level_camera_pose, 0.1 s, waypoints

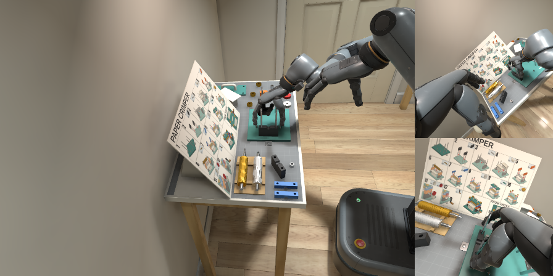R 124 730 815, -7 94 -33, -96 3 28, 52, tips 17 0 123, 28 93 125, 6 43 75, -13 40 66. L 255 495 608, 0 100 0, 95 0 -30, 96, tips 17 13 122, 29 -106 123, 6 -107 125, -18 -107 121. Base. Camera 1609, -9 69 72, 99 14 0
R531683454493594467404503528052t500500500i500500500m500500500r500500500 L564624402500600500595500470096t500500500i500500500m500500500r500500500 B500500500

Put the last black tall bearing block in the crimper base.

R531683454493595468404502527052i500501500r500500499
